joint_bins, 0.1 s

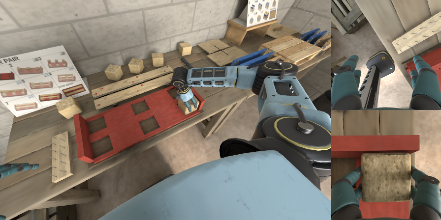R joints 70 62 -91 106 -118 90 48, 437 -352 44, -1 -34 -94, -100 0 1, 83, tips 19 -49 131, 19 50 132, -19 50 132, -19 -49 131. L joints 111 96 -112 130 -92 91 1, 339 364 159, 0 0 -100, 84 -54 0, 112, tips 19 66 131, 19 -66 131, -19 -66 131, -19 66 131. Torso joints 711. Base. Head -28 55. Camera 116 -34 588, 50 -27 -82, -47 -88 0

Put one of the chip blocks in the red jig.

127 128 128 127 127 127 128 156 128 125 129 128 132 130 128 132 130 128 124 130 128 128 128 128 128 128 128 255 128 128 128 128 128 128 128 128 128 128 128 128 128 128 128 128 128 128
